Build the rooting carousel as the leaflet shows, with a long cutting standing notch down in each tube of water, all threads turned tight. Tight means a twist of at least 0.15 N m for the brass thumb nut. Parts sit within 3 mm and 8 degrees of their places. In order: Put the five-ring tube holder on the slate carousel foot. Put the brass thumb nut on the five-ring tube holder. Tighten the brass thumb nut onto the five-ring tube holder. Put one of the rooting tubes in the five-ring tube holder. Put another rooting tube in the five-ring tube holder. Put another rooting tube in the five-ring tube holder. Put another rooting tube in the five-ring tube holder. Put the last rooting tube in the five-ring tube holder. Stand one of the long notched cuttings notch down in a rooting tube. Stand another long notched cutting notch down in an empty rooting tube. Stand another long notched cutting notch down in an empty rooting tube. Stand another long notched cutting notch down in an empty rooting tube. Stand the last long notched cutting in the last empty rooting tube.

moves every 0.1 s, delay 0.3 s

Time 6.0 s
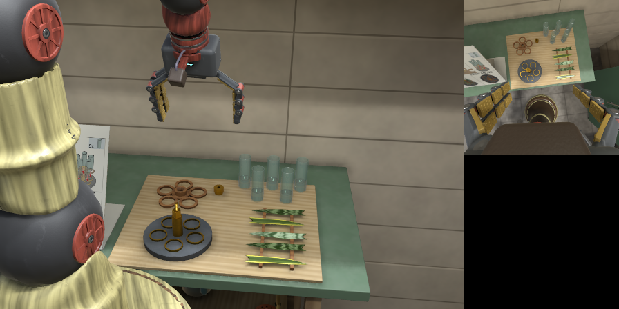C530 R487605470506594533598500482132e453476369

R500524499e501523503
R500522498e500523502
R500521498e500522501
R500520498e500522501
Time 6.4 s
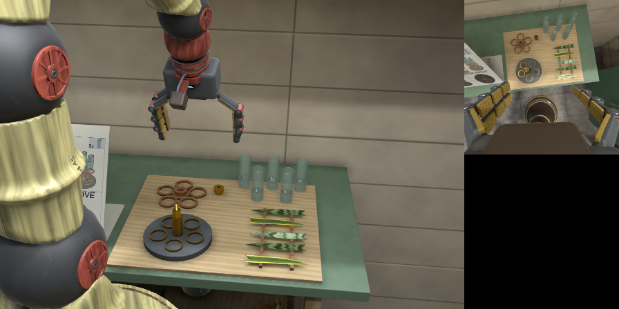C530 R487616470506594533598500482132e453485370

R500520499e500522501
R500521499e500522502
R500520499e500522501
R500520499e500522501
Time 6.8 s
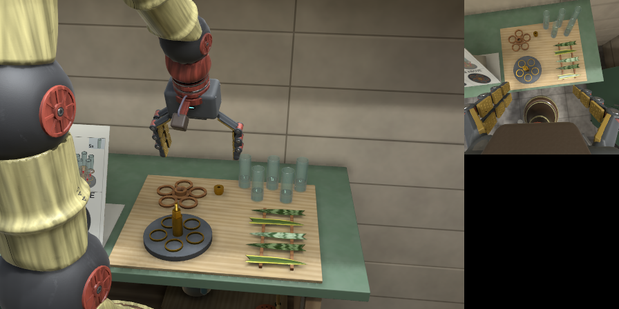C530 R487625470506594534598500482132e454495370

R500519499e500522500
R500520498e500522501
R500520498e500522501
R500520499e500522501
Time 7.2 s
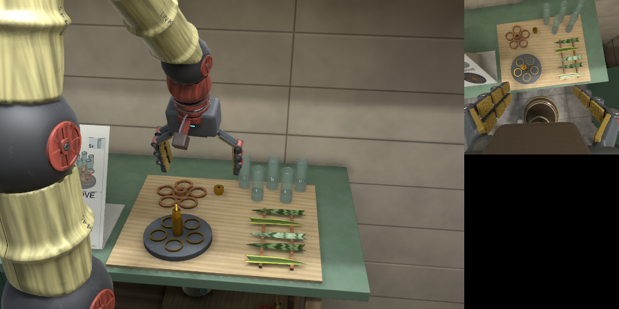C530 R487634470506594534598500482132e454504370

R500521499e500522502
R500521499e500522502
R500521499e500522502
R500520499e500522501
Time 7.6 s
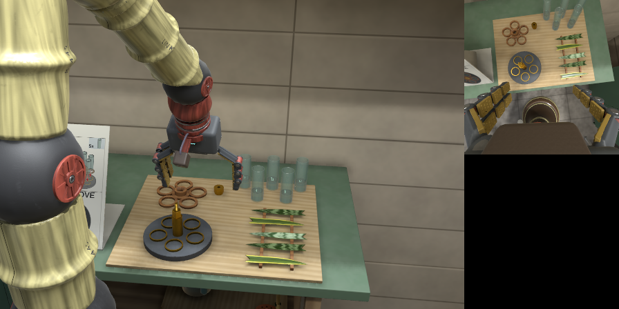C530 R487643470506594534598500482132e453513370

R500519498e500522500
R500517498e499522499
R500513499e499520497
R500507499e499513499
